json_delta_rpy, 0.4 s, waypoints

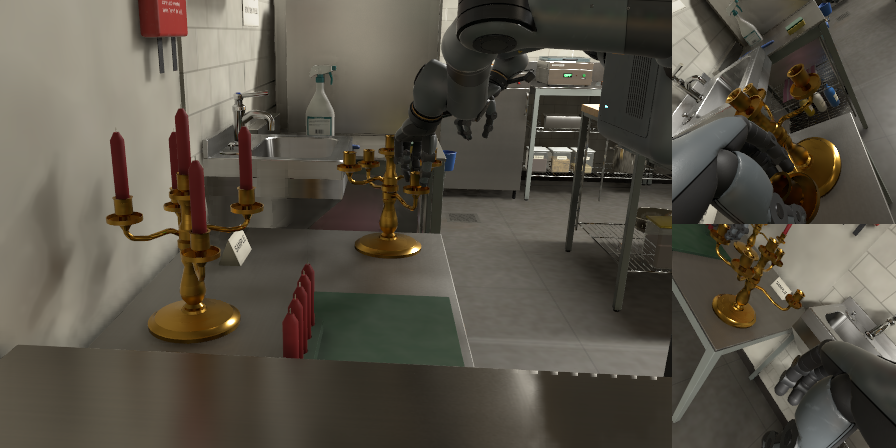R 266 -649 1025, 0 -1 -100, 91 42 -1, 38, tips 17 19 123, 26 74 125, 6 74 124, -13 40 66. L 441 -208 1002, -2 -1 -100, -38 93 0, 35, tips 17 -21 124, 26 -73 125, 6 -72 125, -13 -40 66. Base. Camera 510 1035 1280, 8 -95 -30, -100 -8 1

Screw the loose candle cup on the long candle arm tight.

{"right": {"position": {"x": 0.4, "y": 0.5, "z": 0.2}, "thumb": {"thumb_x": -0.4, "thumb_y": -0.1, "thumb_z": -0.1}, "index": {"index_x": 0.0, "index_y": -0.1, "index_z": 0.0}, "middle": {"middle_x": 0.0, "middle_y": 0.0, "middle_z": -0.1}, "ring": {"ring_x": -0.2, "ring_y": 0.7, "ring_z": 0.1}}, "left": {"position": {"x": 1.3, "y": -0.3, "z": 0.4}, "rotation": {"roll": -0.6, "pitch": -0.5, "yaw": 43.4}, "thumb": {"thumb_x": -0.1, "thumb_y": -0.1, "thumb_z": 0.0}, "index": {"index_x": 0.5, "index_y": -0.5, "index_z": 0.0}, "middle": {"middle_x": 0.0, "middle_y": -0.1, "middle_z": 0.0}, "ring": {"ring_x": -0.2, "ring_y": -0.4, "ring_z": -0.3}}, "base": {"forward": -0.1, "left": 0.0, "turn_left": 0.0}}
